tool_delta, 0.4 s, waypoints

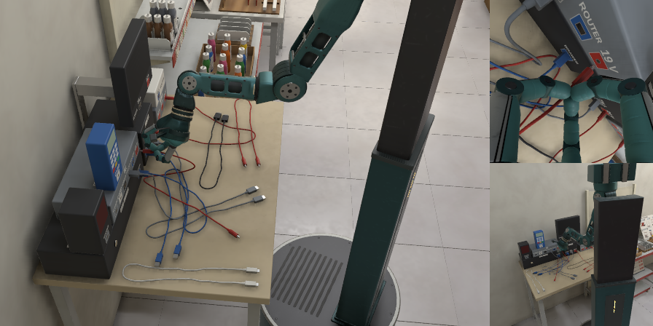R -244 1100 1197, -55 83 8, -28 -28 92, 0, tips 0 -9 137, 7 4 133, -7 4 137. Base. Camera 1220, 1 69 72, 100 -1 0

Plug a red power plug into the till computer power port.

R505503506500498500499t500510493i494497495m513493489 B500500500
